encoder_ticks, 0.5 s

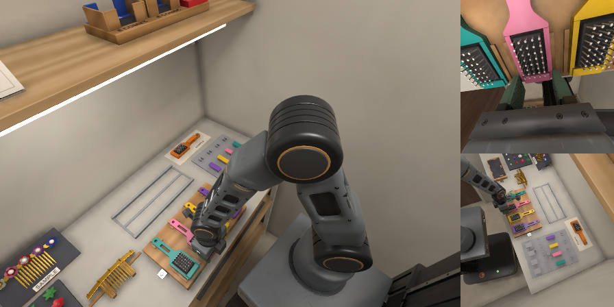R joints -34 21 137 -1 21 25, 313 171 49, 1 0 -100, 17 -99 0, 50. Torso joints 493. Base. Camera 89 321 759, 47 -49 -73, -71 -70 1
1659,2286,3611,2042,2290,2332,50,493,0,0,2048

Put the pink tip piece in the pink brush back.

1660,2265,3618,2067,2316,2308,51,493,0,0,2048
